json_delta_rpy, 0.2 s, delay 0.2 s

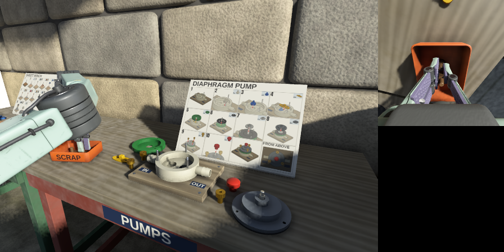R 769 282 39, 0 0 -100, -92 -40 0, 10. Base. Camera 322 -442 372, 82 47 -33, 49 -87 -1

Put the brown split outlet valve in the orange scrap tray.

{"arm": {"grip": 0.38}}
